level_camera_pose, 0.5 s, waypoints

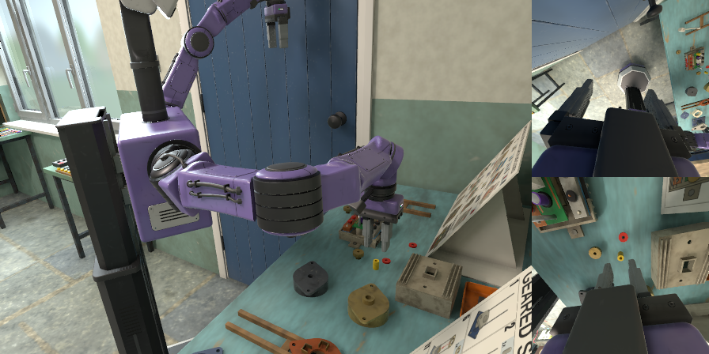R 220 471 709, 0 100 0, 82 0 -58, 30. L 39 40 1317, 0 100 0, 34 0 -94, 94. Base. Camera 543, -3 37 93, 100 8 0
R555618427500600500582500442030 L510510579500600500534500406094 B500500500

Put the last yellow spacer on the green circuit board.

R555631427500600500582500442030
